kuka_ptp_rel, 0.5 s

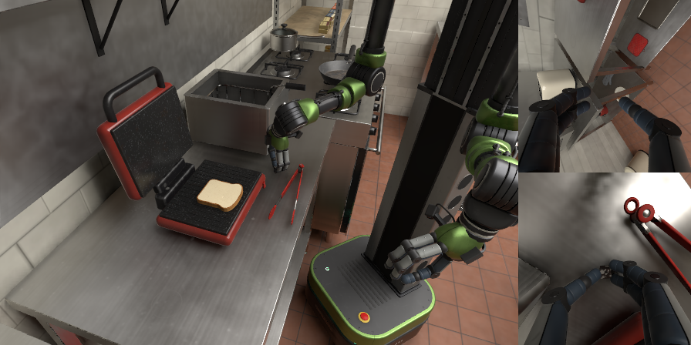R joints -14 -5 97 -39 -100 -80, 416 -209 18, 0 0 -100, 1 100 0, 11, tips 0 -13 145, 12 15 147, -12 15 147. L joints 33 -8 121 6 -107 -47, 458 361 164, 72 -21 -67, -64 19 -75, 40, tips 0 29 146, 12 -27 147, -12 -28 147. Torso joints 805. Camera 871 575 703, -35 -70 -62, -90 44 1

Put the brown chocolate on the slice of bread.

R: PTP_REL {A1 0.06, A2 -0.23, A3 6.26, A4 -0.87, A5 -4.59, A6 -4.00}
R: GRIP(0.0)
R: SET_index({index_x 0.0, index_y -1.9, index_z -1.0})
R: SET_middle({middle_x 0.0, middle_y -1.9, middle_z -1.0})
L: GRIP(39.9)
